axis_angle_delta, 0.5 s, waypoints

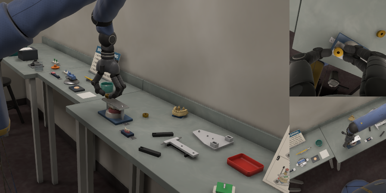R 611 -38 902, 0 0 -100, 49 -87 0, 30, tips 0 -27 159, 15 26 160, -15 26 160. Camera -22 -1300 1413, 52 78 -34, 84 -54 4

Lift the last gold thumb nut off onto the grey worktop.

position: 0.2 0.0 0.0; rotation: 0.00 -0.01 -1.00 55.7; gripper: 3.0; thumb: 0.0 0.0 0.0; index: 0.0 0.0 0.0; middle: 0.0 0.1 0.0
